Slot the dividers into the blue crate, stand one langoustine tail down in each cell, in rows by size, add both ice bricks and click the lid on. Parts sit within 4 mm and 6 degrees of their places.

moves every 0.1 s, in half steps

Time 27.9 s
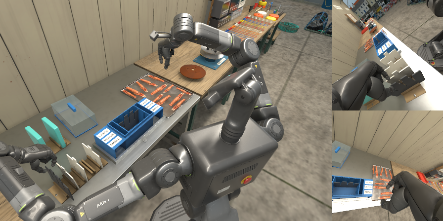C543 R506613444501600500459500591019t515523624i515571625m507544575r490540566l479539559e589592439 L396685353500600500440500420010t515471624i515436625m507457574r490459566l478460559e438660295

L503534501498498501500
L504544500
L503536501
L503522501
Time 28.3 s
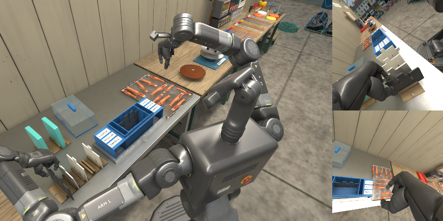C543 R506613444501600500459500591019t515523624i515571625m507544575r490540566l479539559e589592439 L397693353500600499441500419010t515471624i515436625m507457574r490459566l478460559e440663294

hold
hold
hold
Lt500496500i500505500
hold
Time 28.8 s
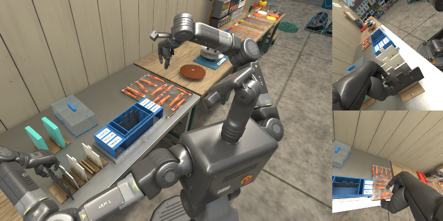C543 R506613444501600500459500591019t515523624i515571625m507544575r490540566l479539559e589592439 L397693353500600500441500419007t515470624i515438626m507457574r490459566l478460559e440663294

Lt500496500i501505500
Lt500496500i501505500
Li501505500
Lt499497500i500505500
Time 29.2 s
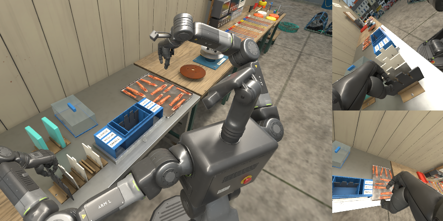C543 R506613444501600500459500591019t515523624i515571625m507544575r490540566l479539559e589592439 L397693353500600500441500419000t515465624i516444626m507457574r490459566l478460559e440663294

Lt499496500i500505500
Lt500496500i501505500
Lt500496500
Lt501498499i501504498
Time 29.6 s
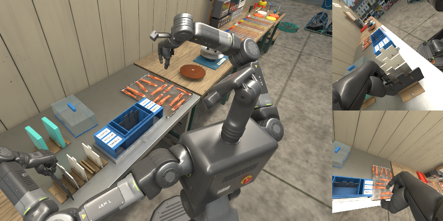C543 R506613444501600500459500591019t515523624i515571625m507544575r490540566l479539559e589592439 L397693353500600500441500419000t515463625i517447626m507457574r490459566l478460559e440663294

Lt501493497i501509496m500500498r500500498l501500499
Lt502487495i502514494m500500497r500500497l501500497
L503484501t501486495m500500497
L503462501m500500497r500500497
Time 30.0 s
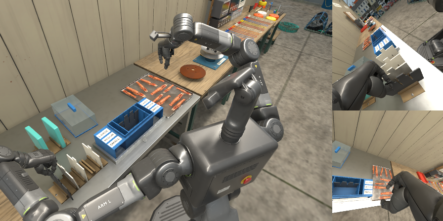C543 R506613444501600500459500591019t515523624i515571625m507544575r490540566l479539559e589592439 L397692353500600499441500419000t515462624i517448625m507457571r490459563l479460556e440663294

L503432501m500500497r500500497l500500498
L504406500m500500497l500500498
L503390501m500500497r500500497l500499498
L504384503500498500500
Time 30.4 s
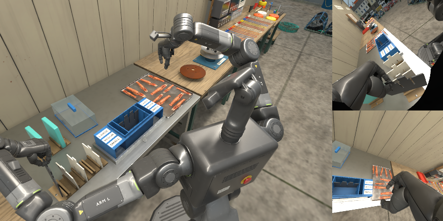C543 R506613444501600500459500591019t515523624i515571625m507544575r490540566l479539559e589592439 L397673353500600500441500419000t514462624i517448625m507457568r490460560l479460554e437657297

L506396520499496498500t503487496m500500497r500499497l500499498
L510412546501494497500
L515440573501486497500m500500497r500499497l500499498
L517470590501474497500
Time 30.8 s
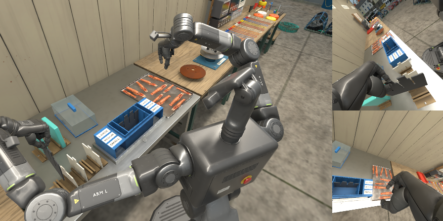C543 R506613444501600500459500591019t515523624i515571625m507544575r490540566l479539559e589592439 L399657364501600500447501415000t515461624i517448625m507457564r490459557l478459552e434645301

L520490596501466497500
L518498592504462498500m500499499r500499499l500500499
L518498588504460498500
L517498586504458498500
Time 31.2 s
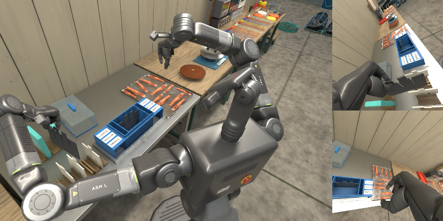C543 R506613444501600500459500591019t515523624i515571625m507544575r490540566l479539559e589592439 L402657382503600501472502404000t515461624i517448625m507456563r490458556l478458551e433640303

L518498588504460498500
L518498588504460498500
L518498588503460501500
L518496588503460501500e496462527
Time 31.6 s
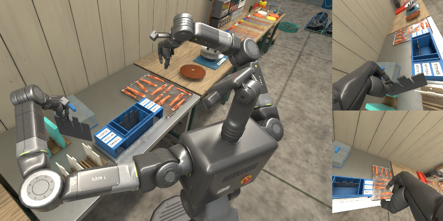C543 R506613444501600500459500591019t515523624i515571625m507544575r490540566l479539559e589592439 L405656400503600503499503400000t515461624i517448625m507456563r490458556l478458551e432632307

L525496584504460500500e497464529
L536498576504460500500e497470529
L554498562504460500500
L571496547504460500500
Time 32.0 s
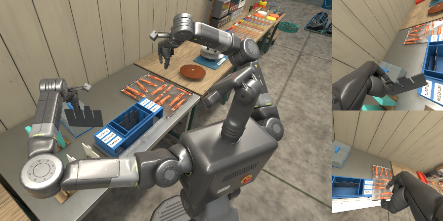C543 R506613445501600500459500591019t515523624i515571625m507544575r490540566l479539559e589591439 L413656414502600506527505404000t515461624i517448625m507456563r490458556l478458551e431625313

L583496534504460500500
L586494528504460500500
L587496525504460498500
L587494525504460498500
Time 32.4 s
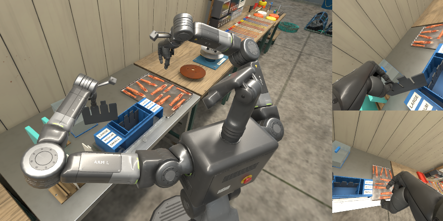C543 R506613444501600500459500591019t515523624i515571625m507544575r490540566l479539559e589592439 L430656420500600509552507415000t515461624i517448625m507456563r490458556l478458551e432618316

L588496527502460499500
L585496526502460499500e520432562
L588498527502460499500e527432574
L587496525504460498500
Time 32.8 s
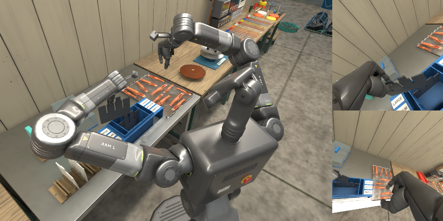C543 R506613445501600500459500591019t515523624i515571625m507544575r490540566l479539559e589592439 L447656426498600510574508433000t515461624i517448625m507456563r490458556l478458551e437603329

L591498528502464499500t504487496m500499499r499499500
L594498531502468499500e551438595
L588506527500478500500e539466590
L568514519500488500500e515500569
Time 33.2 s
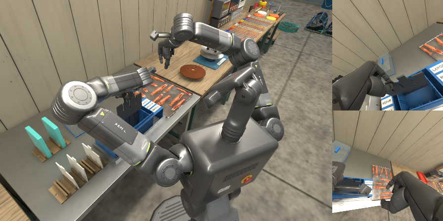C543 R506613445501600500459500591019t515523624i515571625m507544575r490540566l479539559e589592439 L465657432495599510585509448000t515461624i517448625m507455562r490457556l478458551e446591347

L541516510e501514542
L518510504
hold
hold
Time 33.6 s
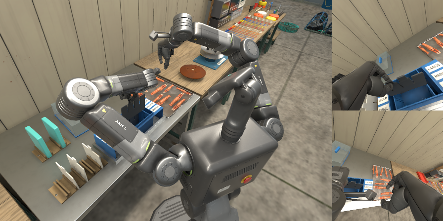C543 R506613445501600500459500591019t515523624i515571625m507544575r490540566l479539559e589592439 L468659433496599510586509449000t515461624i517448625m507455562r490457556l478458551e446593353

hold
hold
L502496499502500499500
L502500499499496498500
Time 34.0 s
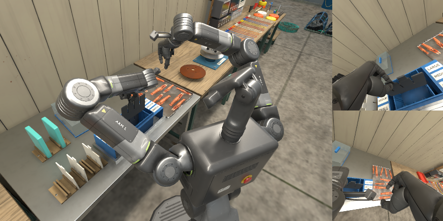C543 R506613445501600500459500591019t515523624i515571625m507544575r490540566l479539559e589592439 L468659433496599510586509449000t515461624i517448625m507455562r490457556l478458551e446593353

L501504497497492499500e497508513
L502514499497490499500e492520520
L502526499e487526518
L502528499
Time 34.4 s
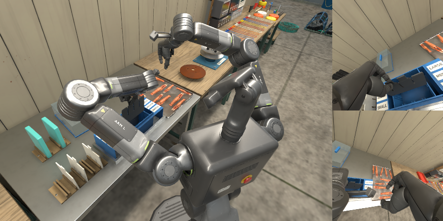C543 R506613445501600500459500591019t515523624i515571625m507544575r490540566l479539559e589592439 L467663433496600508588507454000t515461624i517448625m507455562r490457556l478458551e445596356

L504514498
hold
hold
hold
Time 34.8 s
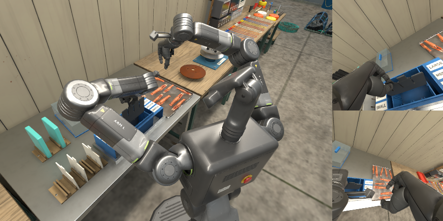C543 R506613445501600500459500591019t515523624i515571625m507544575r490540566l479539559e589591439 L468664432496600509588507454000t515461624i517448625m507455562r490457556l478458551e444597357

hold
hold
hold
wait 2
L504500498
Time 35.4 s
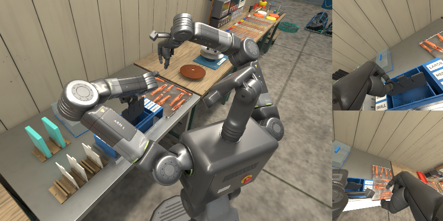C543 R506613445501600500459500591019t515523624i515571625m507544575r490540566l479539559e589591439 L468664433496600509588507454000t515461624i517448625m507455562r490457556l478458551e444597357

L504504498
L504508498
L504510498
L504510498500500500500
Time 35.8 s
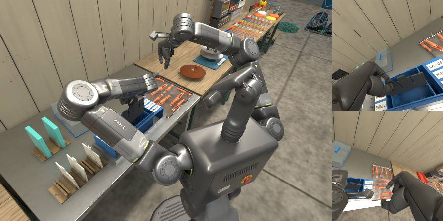C543 R506613445501600500459500591019t515523624i515571625m507544575r490540566l479539559e589591439 L468666432496600509588507454000t515461624i517448625m507455562r490457556l478458551e444598357

L504510498
L504508498
L504508498
L504508498
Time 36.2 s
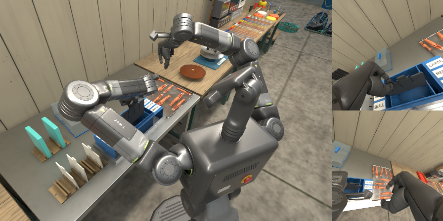C543 R506613445501600500459500591019t515523624i515571625m507544575r490540566l479539559e589591439 L468668432497600509588507454000t515461624i517448625m507455562r490457556l478458551e444599358

hold
hold
hold
L503520501
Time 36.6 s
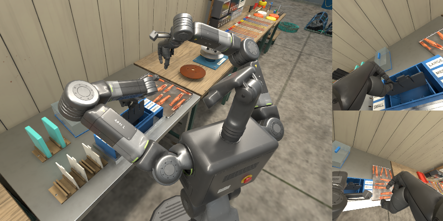C543 R506613445501600500459500591019t515523624i515571625m507544575r490540566l479539559e589591439 L468669432497600509588507454000t515461624i517448625m507455562r490457556l478458551e444599358

L503544501t504487495i502513495
L502568499
L502576499e492536529
L503576501e494540532
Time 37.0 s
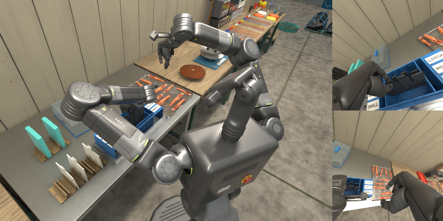C543 R506613445501600500459500591019t515523624i515571625m507544575r490540566l479539559e589591439 L467682433497600508588507454000t516461624i517448626m507455562r490457556l478458551e443604363

L504568500e495536530
L504552498
L504534498
L502516499
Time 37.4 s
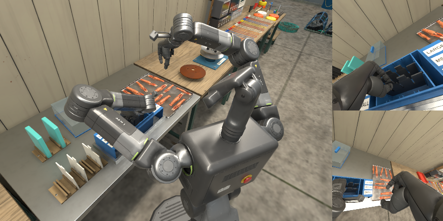C543 R506613445501600500459500591019t515523624i515571625m507544575r490540566l479539559e589591439 L468693433497600508588507454000t516461624i517448626m507455562r490457556l478458551e442610368

L502504499
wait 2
Lt502493498i501507498
Lt499500500i500501500
Lt500501500i500499500
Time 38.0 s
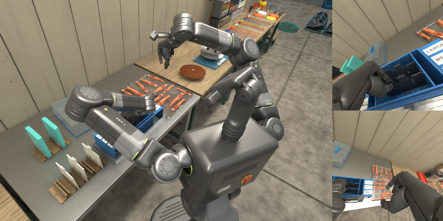C543 R506613445501600500459500591019t515523624i515571625m507544575r490540566l479539559e589591439 L467694433497600509588507454000t515462624i517447626m507455562r490457556l478458551e442610368

Lt500502500i500499500
Lt501502500i500498500
Lt501503500i500497500
Lt500508500i498490499m500501504r500502503l500501503
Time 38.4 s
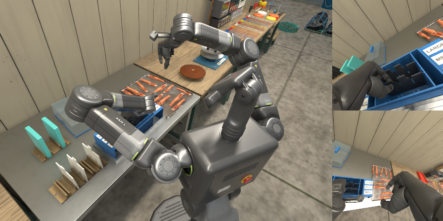C543 R506613445501600500459501591019t515523624i515571625m507544575r490540566l479539559e589591439 L467694433497600509588507454001t516465624i517444626m507455562r490457556l478458551e442610368

Lm500500505r500503504
Lt499505500m500501508r500502507l501502506
Lm500500505l501500504
Lm500499504r500500504
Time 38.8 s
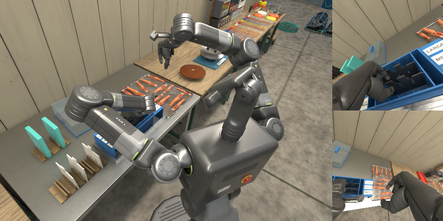C543 R506613445501600500459500591019t515523624i515571625m507544575r490540566l479539559e589591439 L467694432497600509588507454011t515471624i515436625m507456570r490460563l478460557e442610368

Lm500500502l500500502
L501484497499500498500m499500502r500500502
L499460494
L486448480499504498500m500500502r500500502l501500501
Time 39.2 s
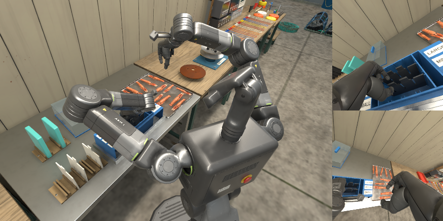C543 R506613445501600500459501591019t515523624i515571625m507544575r490540566l479539559e589591439 L467689432498600508588506453011t515471624i515435625m506456572r490460565l478460558e442608366

L467454458499514498500
L458468448497526499500
L461482450497536499500m500501501l500501501
L468490460498540501500
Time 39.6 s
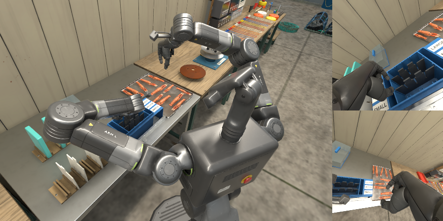C543 R506613444501600500459500591019t515523624i515571625m507544575r490540566l479539559e589591439 L459684422500600507577504437011t515471624i515435625m507456574r490460566l479461559e435609346

L473494464498540501500
L474492466498540501500e479554396
L474492466498540501500
L473492464498542501500
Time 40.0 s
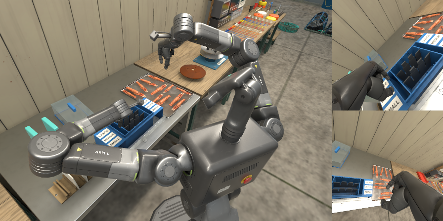C543 R506613445501600500459500591019t515523624i515571625m507544575r490540566l479539559e589592439 L453683416502600506557504418010t515471624i515435625m507457574r490460566l478461560e431619325

L473492464498542501500
L473492464498540501500
L473492464498540501500
L471492465498542501500
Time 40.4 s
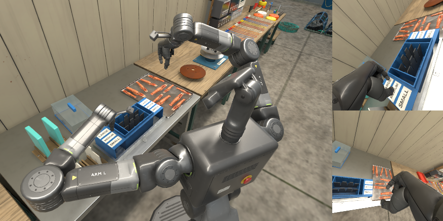C543 R506613444501600500459500591019t515523624i515571625m507544575r490540566l479539559e589592439 L447682408503600504531503405010t515471624i515435625m507457574r490460566l478461560e431633309

L471494465498542501500
L472492467499542503500
L474492466499542503500
L472492467499542503500
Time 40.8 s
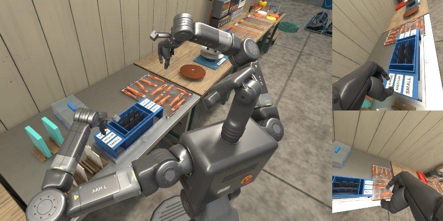C543 R506613444501600500459500591019t515523624i515571625m507544575r490540566l479539559e589592439 L441681401503600503502503400010t515471624i515435625m507457574r490460566l478461560e434647300

L471494465497540504500e511528481
L471492465497540504500e508516485
L474492466499540503500
L474494466499542503500
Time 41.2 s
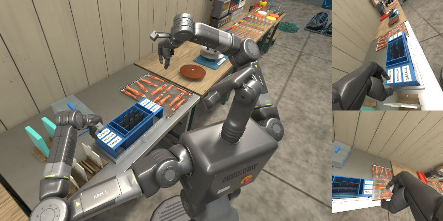C543 R506613444501600500459500591019t515523624i515571625m507544575r490540566l479539559e589592439 L435680394502600502474503403010t515471624i515435625m507457574r490460566l478461560e436652297

L472494467499542503500
L471496465499540503500
L471502465498540501500
L476514470496534502500
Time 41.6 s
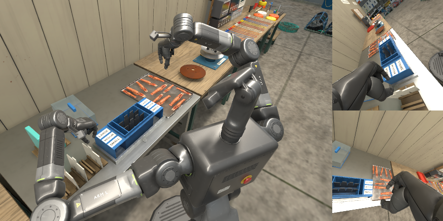C543 R506613444501600500459500591019t515523624i515571625m507544575r490540566l479539559e589592439 L429680387502600501448502414010t515471624i515435625m507457574r490460566l478461560e436653297

L484528477497524504500
L491530487499514503500
hold
L502502499
